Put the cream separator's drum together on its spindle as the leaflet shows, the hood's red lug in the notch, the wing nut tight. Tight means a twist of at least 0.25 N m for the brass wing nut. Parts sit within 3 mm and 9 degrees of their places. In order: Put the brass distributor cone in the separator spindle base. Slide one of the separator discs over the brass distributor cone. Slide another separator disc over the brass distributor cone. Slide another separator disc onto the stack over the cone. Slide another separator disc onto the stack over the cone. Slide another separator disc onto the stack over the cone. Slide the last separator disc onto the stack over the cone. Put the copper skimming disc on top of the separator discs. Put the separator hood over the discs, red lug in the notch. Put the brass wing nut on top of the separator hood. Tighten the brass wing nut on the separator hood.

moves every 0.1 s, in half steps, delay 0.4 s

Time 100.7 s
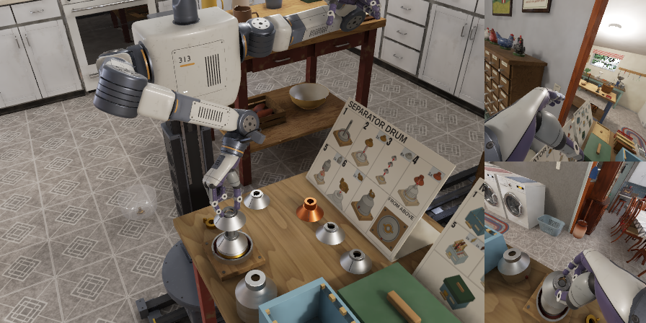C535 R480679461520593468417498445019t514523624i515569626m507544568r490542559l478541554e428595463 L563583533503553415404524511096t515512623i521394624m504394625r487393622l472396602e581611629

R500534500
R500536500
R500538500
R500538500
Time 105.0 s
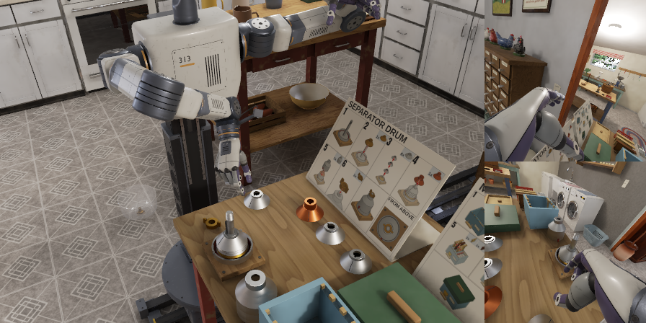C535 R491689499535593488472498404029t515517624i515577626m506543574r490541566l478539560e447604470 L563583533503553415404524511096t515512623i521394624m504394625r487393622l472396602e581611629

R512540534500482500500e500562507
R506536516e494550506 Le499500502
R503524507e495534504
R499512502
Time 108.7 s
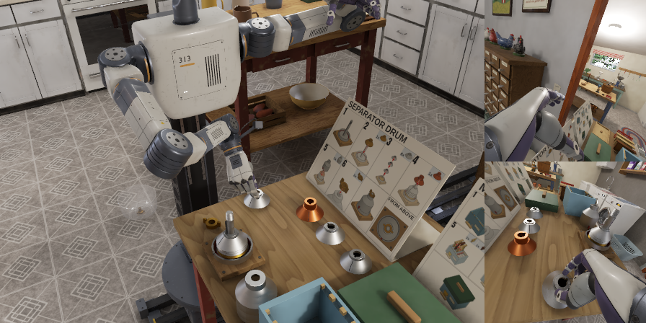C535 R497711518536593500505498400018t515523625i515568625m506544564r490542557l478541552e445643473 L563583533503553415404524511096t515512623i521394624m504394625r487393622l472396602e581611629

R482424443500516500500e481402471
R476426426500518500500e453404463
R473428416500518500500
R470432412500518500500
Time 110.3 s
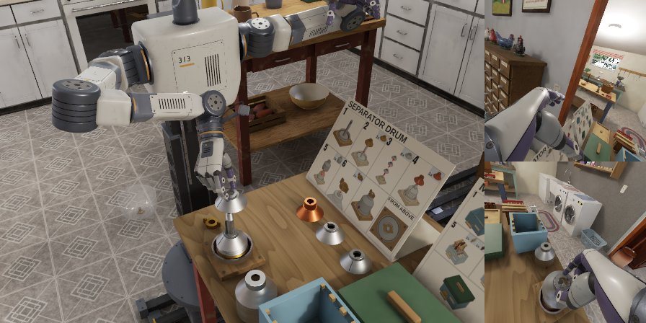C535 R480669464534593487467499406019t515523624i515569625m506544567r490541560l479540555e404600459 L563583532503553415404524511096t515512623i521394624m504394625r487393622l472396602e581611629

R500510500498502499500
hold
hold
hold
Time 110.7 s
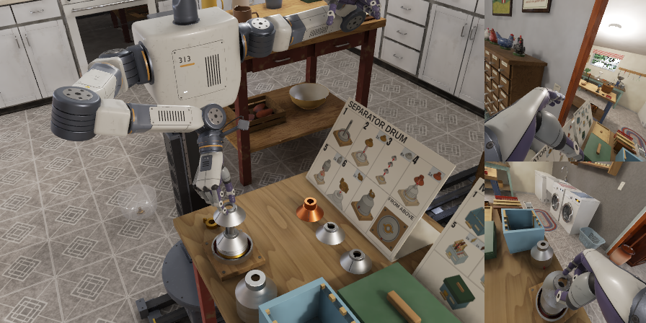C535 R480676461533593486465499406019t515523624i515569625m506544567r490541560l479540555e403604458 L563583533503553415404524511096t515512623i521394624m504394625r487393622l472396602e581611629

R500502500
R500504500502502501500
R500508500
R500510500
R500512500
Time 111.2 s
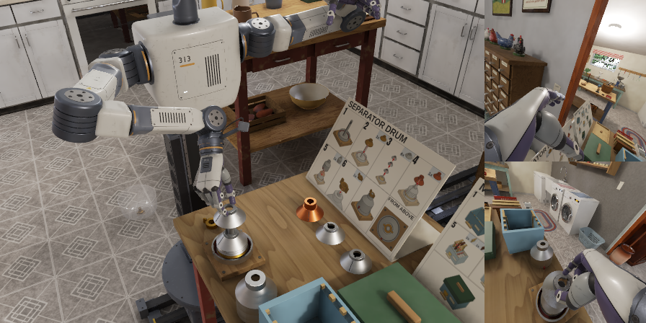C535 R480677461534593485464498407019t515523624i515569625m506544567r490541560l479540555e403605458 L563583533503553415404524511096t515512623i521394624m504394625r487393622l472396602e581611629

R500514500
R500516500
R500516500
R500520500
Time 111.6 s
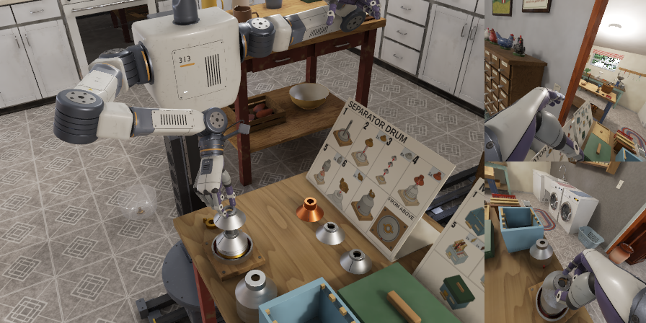C535 R480678461533593486463499407019t515523624i515569625m506544567r490541560l479540555e404606458 L563583533503553415404524511096t515512623i521394624m504394625r487393622l472396602e581611629

R499526502
R500530500
R500530500
R500534500
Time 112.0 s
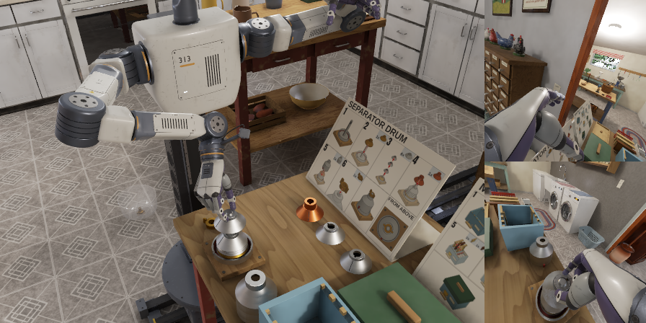C535 R479681461533593485463499407019t515523624i515569625m506544567r490541560l479540555e404608458 L563583533503553415404524511096t515512623i521394624m504394625r487393622l472396602e581611629

R500534500
R500532500
R500526500
R500520500
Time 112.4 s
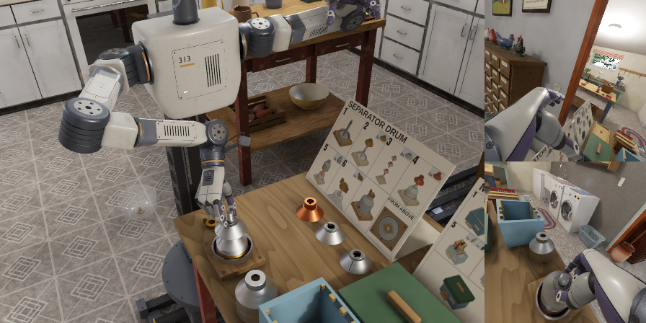C535 R479688461533593486463499407019t515523624i515569625m506544567r490541560l479540555e406611457 L563583533503553415404524511096t515512623i521394624m504394625r487393622l472396602e581611629

R500514500t500504500i500496500m500500501
R500508500t500501500i500499500
Rt500499500i500501500m500500499
Rt500496500i500503500m500500499
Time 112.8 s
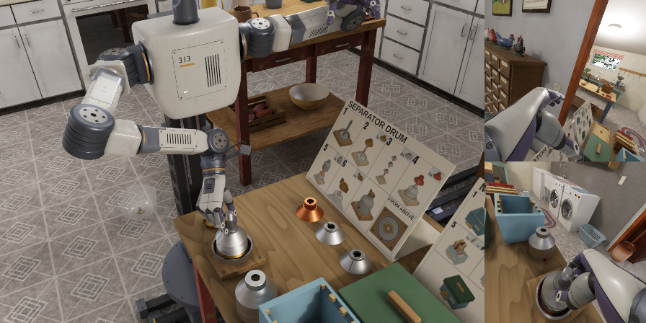C535 R479694461533593486463499407019t515523624i515569625m506544567r490541560l479540555e407616457 L563583533503553415404524511096t515512623i521394624m504394625r487393622l472396602e581611629

Rt500495500i500505500
Rt500495500i500507500m500499503r500500502l500500502
Rt500497500i500505500m500500506r500498503l500499504
Ri500502500m500500506r500498503
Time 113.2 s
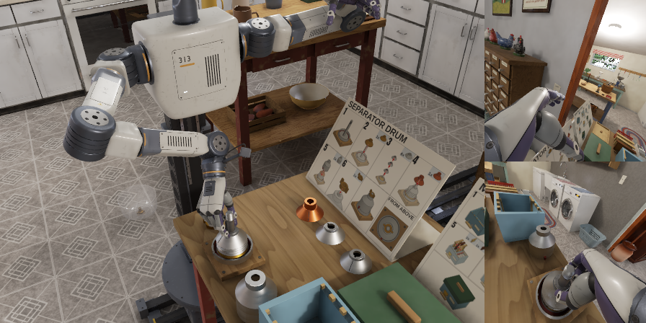C535 R480695461533593485463499407020t515522624i515570626m506544567r490541560l479540555e407617457 L563583533503553415404524511096t515512623i521394624m504394625r487393622l472396602e581611629

Rm500500504r500499503
Rm500500502l500500501
Rl500500501
Rr500501501
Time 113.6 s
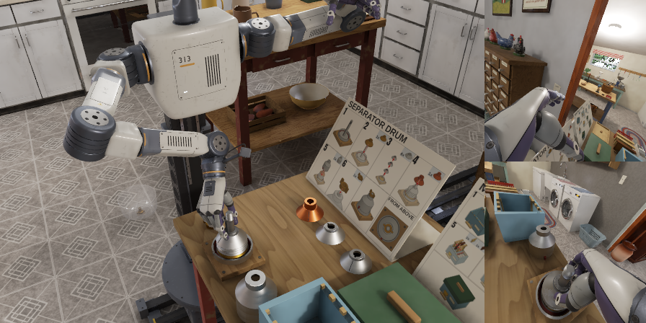C535 R480695461533593486463499407028t515517624i515577626m506543571r490540563l479539557e407617457 L563583533503553415404524511096t515512623i521394624m504394625r487393622l472396602e581611629

Rm500500501r500501501
hold
R499492502
R499478502
R499456502
R497436501e489456502
R497416501e483442504 Le500500500
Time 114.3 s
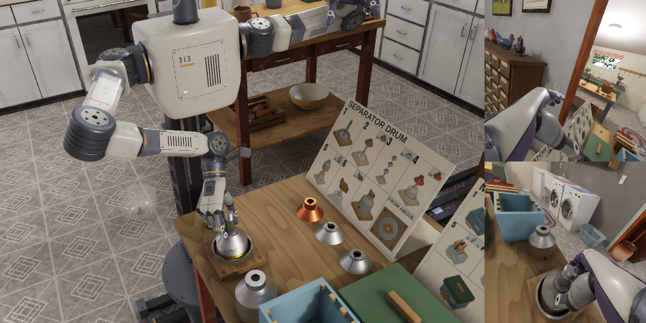C535 R480695461533593485463499407029t515516624i515577626m506543574r490540566l478539559e407617457 L563583533503553415404524511096t515512623i521394624m504394625r487393622l472396602e581611629

R497402501
R496392502
R496394502
R494406501
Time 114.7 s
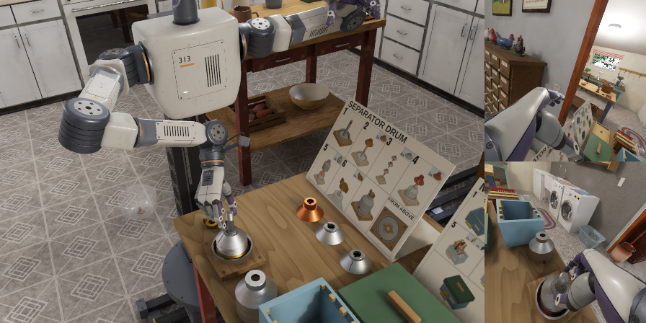C535 R479685461533593485463499407029t515516624i515577626m506543574r490540566l478539559e405612457 L563583533503553415404524511096t515512623i521394624m504394625r487393622l472396602e581611629

R497422501
R497438501
R500456500
R500474500
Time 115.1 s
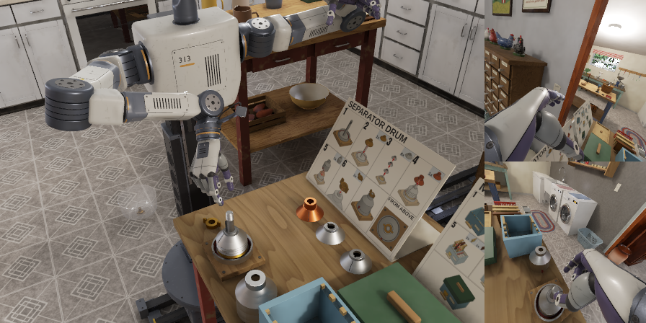C535 R478666461533593485463499407029t515516624i515577626m506543574r490540566l478539559e400599459 L563583533503553415404524511096t515512623i521394624m504394625r487393622l472396602e581611629

R498488499
hold
R500500500
hold
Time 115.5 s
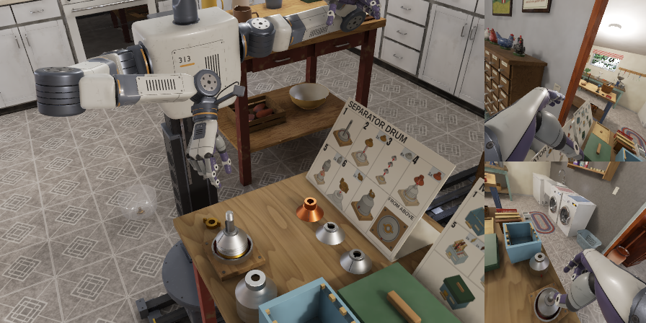C535 R478653462533593486463499407029t515516624i515577626m506543574r490540566l478539559e397592461 L563583533503553415404524511096t515512623i521394624m504394625r487393622l472396602e581611629

R500502500
R500510500e502504501 L500508500e500508500
R500524500e502518501 L500524500e500524500
R500540500e502536501 L500542500e495534511
R500552500e503548499 L502554501e480528539
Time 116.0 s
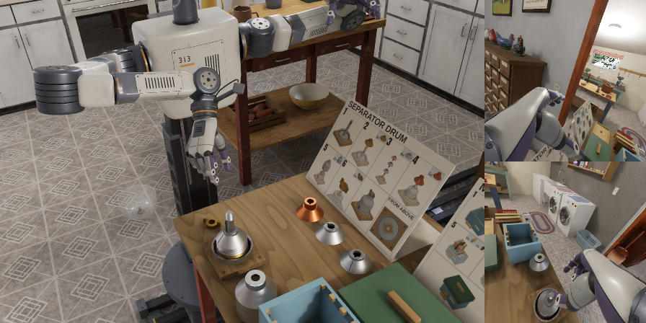C535 R478651462533593486463499407029t515516624i515577626m506543574r490540566l478539559e397591461 L563583533503553415404524511096t515512623i521394624m504394625r487393622l472396602e581611629

R500552500e503548499 L502552501e477526540
R499548502e503548499 L499548502e488534519
R500544500e501544498 L499544502e496538507
R501542498e500540500 L501540498e498538503
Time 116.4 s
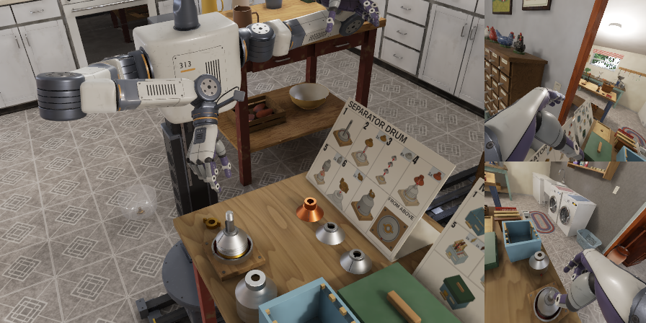C535 R478657462533593485463499407029t515516624i515577626m506543574r490540566l478539559e397595461 L563589533503553415404524511096t515512623i521394624m504394625r487393622l472396602e580615630

R501540498e500540500 L501540498e500540500
R500538500e500540500 L500538500e504544493
R499532502e499536502 L499532502e513550475
R500518500e498524503 L500518500e527552451
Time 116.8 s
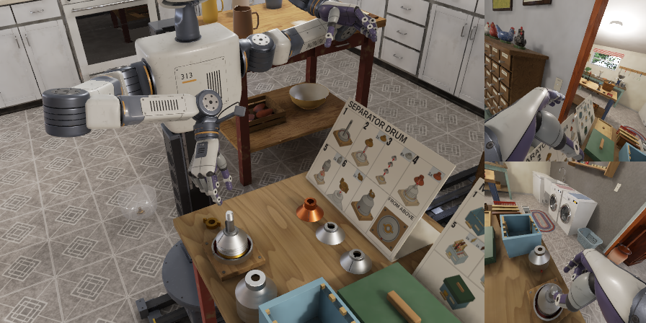C535 R478667462533593486463499407029t515516624i515577626m506543574r490540566l478539559e397605461 L563598533503553415404524511096t515512623i521394624m504394625r487393622l472396602e577622635

Le519532462
hold
hold
hold
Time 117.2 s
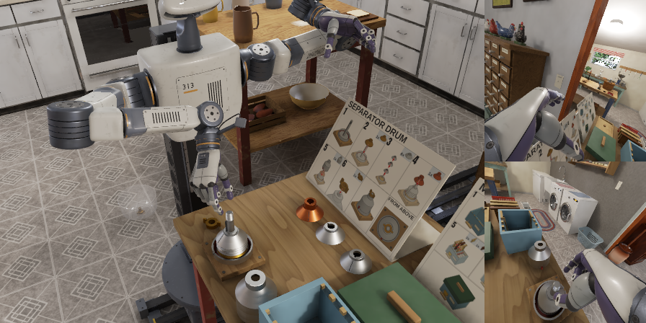C535 R477674462533593485463499407029t515516624i515577626m506543574r490540566l478539559e397613461 L563605533503553415404524511096t515512623i521394624m504394625r487393622l472396602e578630634

hold
R510494499 L501502498
R521486497
R541492495
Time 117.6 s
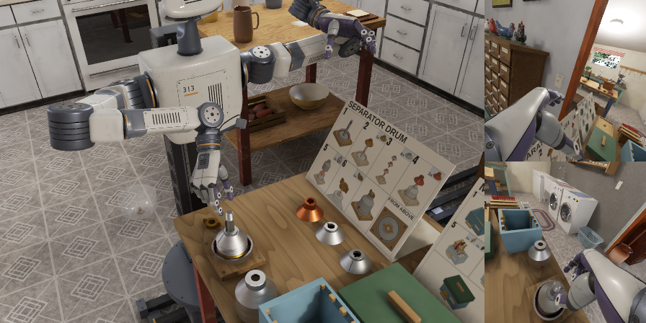C535 R478674462533593485463499407029t515516624i515577626m506543574r490540566l478539559e397614461 L563606533503553415404524511096t515512623i521394624m504394625r487393622l472396602e581634629

R559508493500498500500
R577524490498496499500
R591532487499494497500
R598534487499494497500
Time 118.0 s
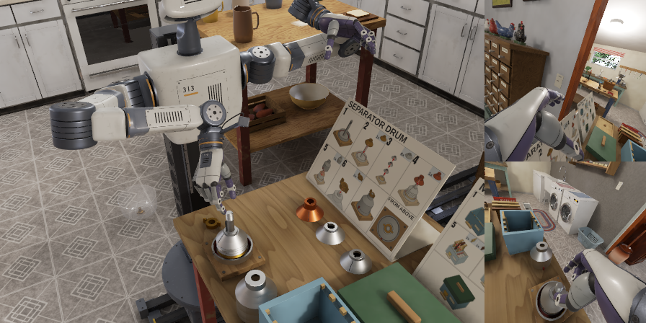C535 R479673461533593486463499407029t515516624i515577626m506543574r490540566l478539559e398613461 L563606532503553415404524511096t515512623i521394624m504394625r487393622l472396602e581634629

R598534487499494497500
R600534488498494499500
R601536486498494499500
R604536486499494497500
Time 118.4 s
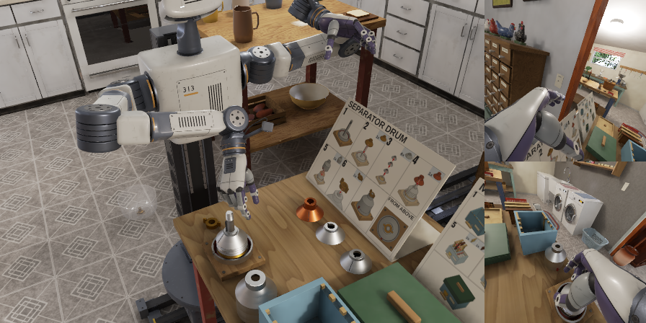C535 R494677460534593486465499406029t515516624i515577626m506543574r490540566l478539559e412616461 L563606533504553415404524511096t515512623i521394624m504394625r487393622l472396602e581634629

R601536486499494497500
R600534488499494497500
R601534486498494496500e577548532
R602534485498494496500e573574535 Le500500500
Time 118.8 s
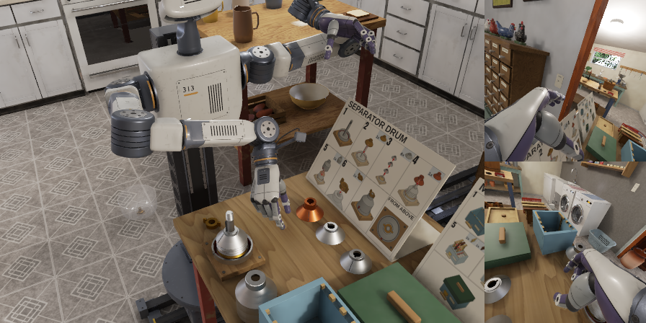C535 R515684457535593487469499405029t515516624i515577626m506543574r490540566l478539559e429621463 L563606533504553415404524511096t515512623i521394624m504394625r487393622l472396602e581634629

R601536486498494496500e571590541
R591534487e569586549
R583534489498496499500e568576557
R566536490498496499500
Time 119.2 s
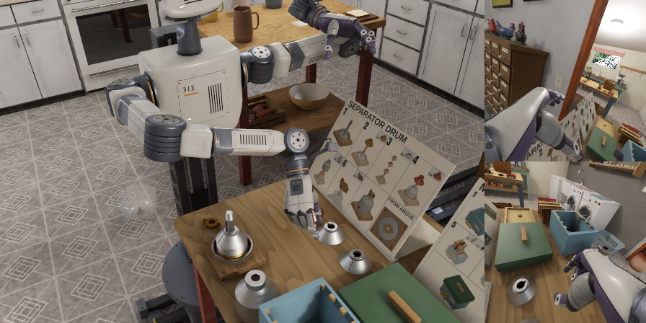C535 R538691454537592488473499404029t515516624i515577626m506543574r490540566l478539559e445629469 L563606533503553415404524511096t515512623i521394624m504394625r487393622l472396602e581634629

R548540492
R528534494
R514528497
R504516498
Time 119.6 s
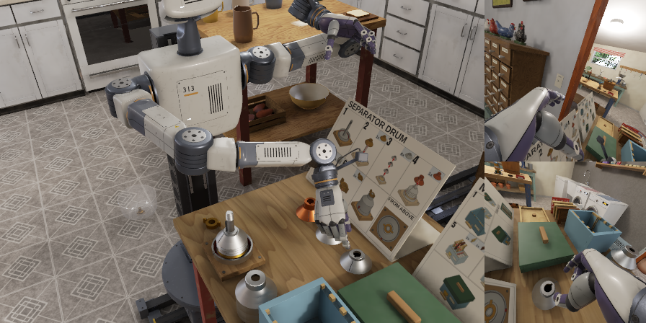C535 R556698452537592490477499403029t515516624i515577626m506543574r490540566l478539559e460646479 L563606533504553415404524511096t515512623i521394624m504394625r487393622l472396602e581634629

R500506500
hold
hold
R500514500
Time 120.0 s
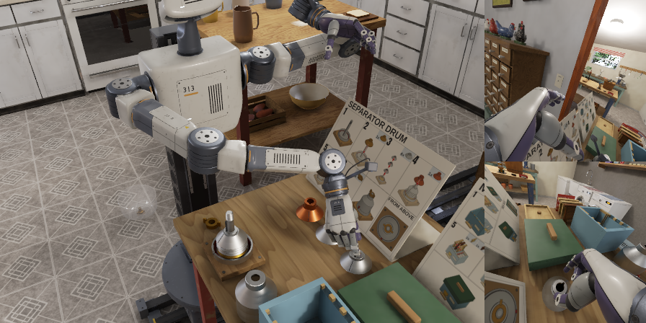C535 R562705452538592490477498403029t515516624i515577626m506543574r490540566l478539559e466651486 L563606533503553415404524511096t515512623i521394624m504394625r487393622l472396602e581634629

R500528500
R499532502
R500526500
R500520500
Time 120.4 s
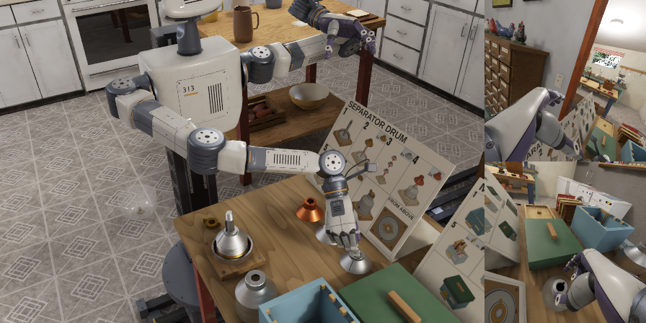C535 R562705452538592489477498403029t515516624i515577626m506543574r490540566l478539559e466651487 L563606533503553415404524511096t515512623i521394624m504394625r487393622l472396602e581634629

R500516500
hold
hold
R500500500
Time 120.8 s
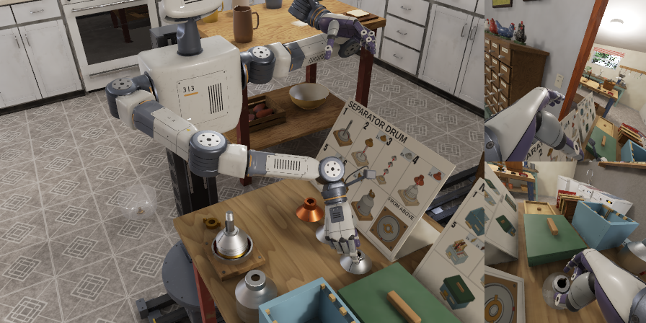C535 R562711452538592489477498403029t515516624i515577626m506543574r490540566l478539559e467654488 L563606533503553415404524511096t515512623i521394624m504394625r487393622l472396602e581634629

Rt500505500i500494500
hold
Rt500505500i500494500
Rt500501500i500497500
Rt501505499i501493499m500500499r500500499l501500499
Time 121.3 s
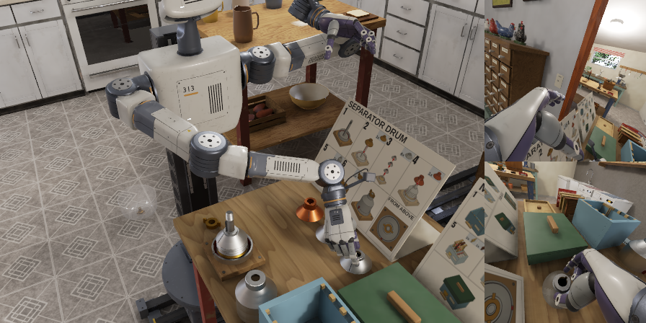C535 R562713452538592489477498403029t515516624i515577626m506543574r490540566l478539559e467655488 L563606533503553415404524511096t515512623i521394624m504394625r487393622l472396602e581634629

Rt500507499i501491498m500500497r500500497l501500497
Rt500509499i501490498
Rm500500497r500500497l501500497
Rm500500497r500500497l500500498
Rm500500497l500501498
Rm500500497r500501498l500501498
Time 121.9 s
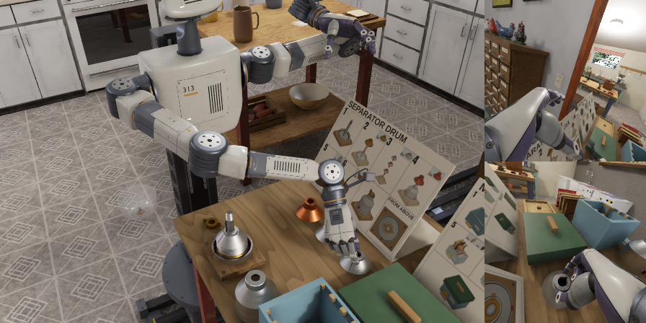C535 R562713452538592489477498403022t515521624i515571626m506543573r490540564l479539558e467655488 L563606533503553415404524511096t515512623i521394624m504394625r487393622l472396602e581634629

Rm500500497r500501498
R502502501
R502500501
R500496500
R500490500t500509498i501491498m500501499r499501499l500501499
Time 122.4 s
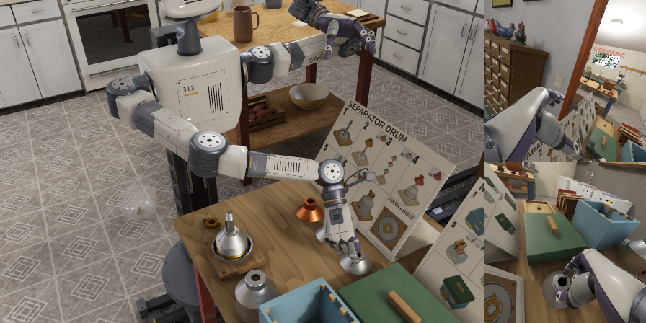C535 R562712452538592489477498403019t515522625i515569625m506543568r490540560l479540554e467655488 L563606533503553415404524511096t515512623i521394624m504394625r487393622l472396602e581634629

R500476500
R497462501t501508499i501493499m500501498r500501498l500501498
R487446501500502500500t500505499i500495499m500500499r500501499l500500499
R476434501500506500500t500504499m500500501r500500501l500500501
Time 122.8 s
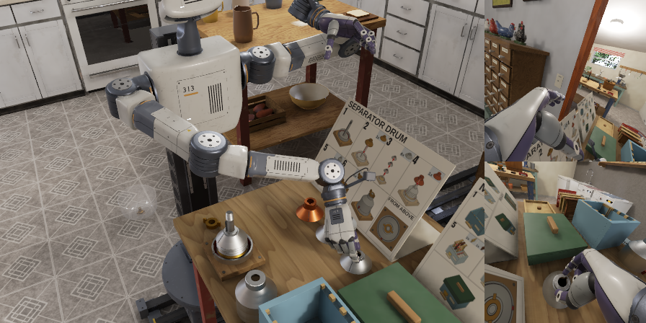C535 R562712452538592489477498403019t515522625i515569625m506543566r490541559l479540554e467655488 L563606533503553415404524511096t515512623i521394624m504394625r487393622l472396602e581634629

R454432506500510500500m500500502
R433434509500512500500t500505499m500500503r500499502l501499502
R413440511500514500500t500507499i501494499m500500501e429472440
R400446512502514501500e427478444
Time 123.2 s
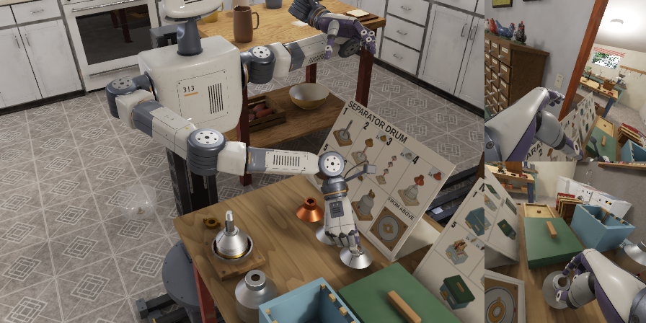C535 R561705452538592489477498403019t515523624i515569625m506544564r490542557l478541552e466651485 L563606533503553415404524511096t515512623i521394624m504394625r487393622l472396602e581634629

R397454513502514501500t500508499i501493499m500500499r500501499l500501499
R397452513502514501500t500509498i501491498m500500498r500501498
R396454514502516501500t501509498m500501497l500501498e428454464
R396452514500516500500i502490498r500501498e431434470
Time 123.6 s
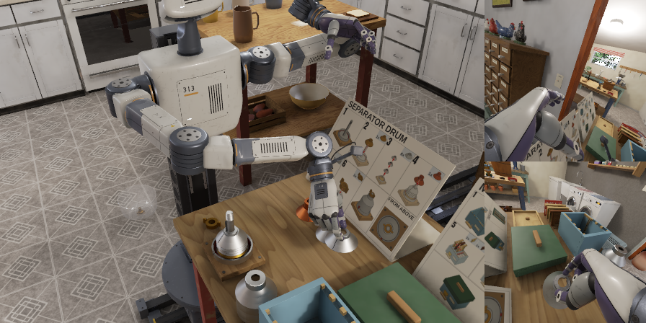C535 R548692453538591486469498405019t515522624i515569625m507544567r490541560l479540554e455643475 L563606533503553415404524511096t515512623i521394624m504394625r487393622l472396602e581634629

R396454514501516503500r500501498l500501498e430414479 Le501500498
R396454514501514503500e431402489
R394454513502516501500e429396500
R394456513502516501500e425394509
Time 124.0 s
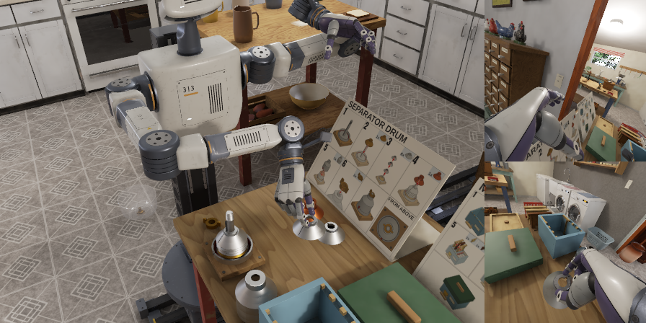C535 R530683455537591483461498408018t514523624i515569625m507544565r490542558l478541553e440637466 L563606533503553415404524511096t515512623i521394624m504394625r487393622l472396602e581634629

R397468513502514501500e429400519
R400480512502514501500e431418520
R411498512502514501500
R425512509502512504500
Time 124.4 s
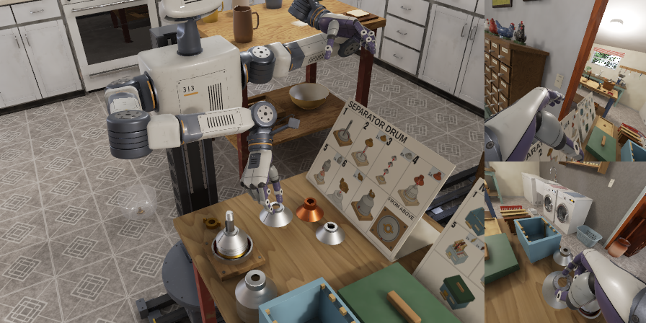C535 R509674458535591479452498412019t515523624i516568625m507545563r490543556l478542551e426619463 L563606533503553415404524511096t515512623i521394624m504394625r487393622l472396602e581634629

R452530505
R476540501502504501500
R492540502t501507499i500494499l501499501
R499530502t501505499i500496499m500499502r500499501l501499502
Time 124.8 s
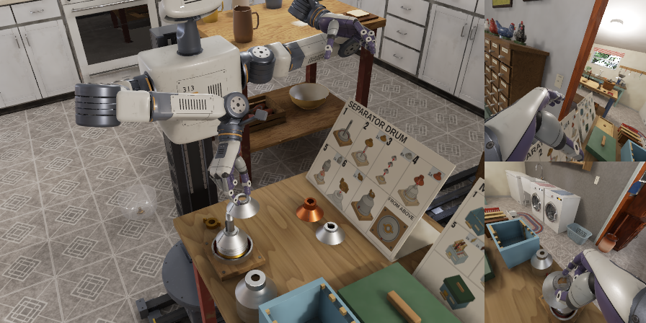C535 R486668461533591475442498418019t515523624i516568625m507545563r490543556l478542551e412603465 L563606533503553415404524511096t515512623i521394624m504394625r487393622l472396602e581634629

R500516500m500499503r500499503
Rm500499503l500499502
Rm500500502l500499502
hold
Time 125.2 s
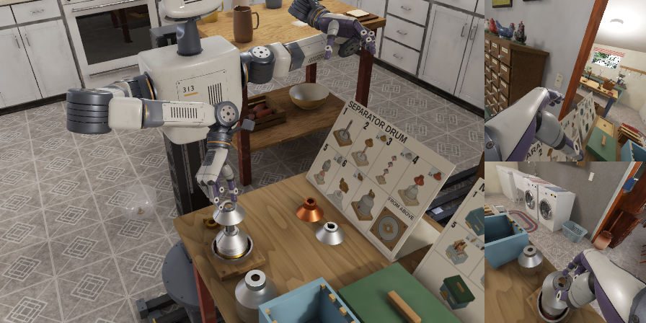C535 R479675461531592475439499421019t515523624i515568626m507545563r490543556l478542551e408607464 L563606533503553415404524511096t515512623i521394624m504394625r487393622l472396602e581634629

hold
R502502501
R502504501
R502508501499500502500m500500501r500499501
